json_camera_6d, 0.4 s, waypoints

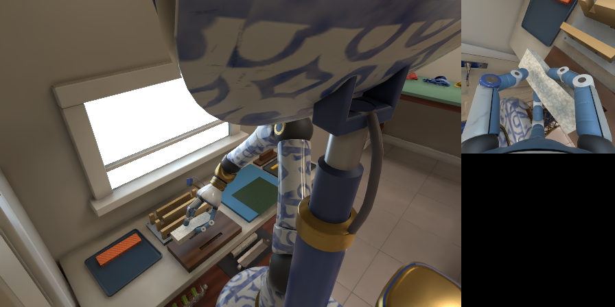R -133 242 904, -55 82 -14, 43 43 79, 39, tips 0 -27 146, 24 13 147, -24 13 147. Base. Camera 798, -1 -84 -54
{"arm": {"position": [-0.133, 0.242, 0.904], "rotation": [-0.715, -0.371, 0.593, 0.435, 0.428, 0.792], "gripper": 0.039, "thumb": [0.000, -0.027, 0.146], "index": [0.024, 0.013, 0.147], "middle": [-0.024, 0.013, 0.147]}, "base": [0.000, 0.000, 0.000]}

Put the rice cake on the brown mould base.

{"arm": {"position": [-0.096, 0.259, 0.935], "rotation": [-0.702, -0.378, 0.603, 0.442, 0.432, 0.786], "gripper": 0.024, "thumb": [0.000, -0.027, 0.146], "index": [0.021, 0.012, 0.145], "middle": [-0.019, 0.012, 0.145]}, "base": [0.000, 0.000, 0.000]}
